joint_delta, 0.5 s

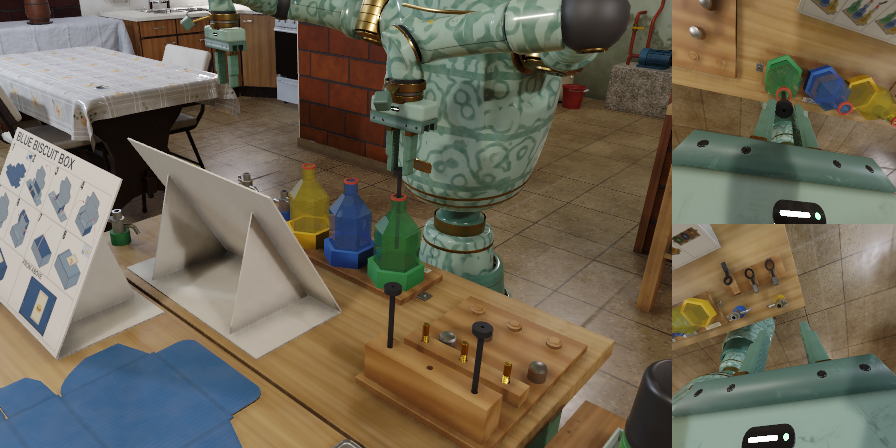R joints 121 80 -100 114 142 -123 76, 397 -409 308, 0 0 -100, 1 -100 0, 43. L joints 117 42 -109 128 125 -91 118, 372 151 242, 0 -1 -100, 13 -99 1, 23. Torso joints 318. Base. Camera 1096 867 590, -57 -71 -42, -78 63 1

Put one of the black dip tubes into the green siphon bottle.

L453499483501428526503477 B500500500
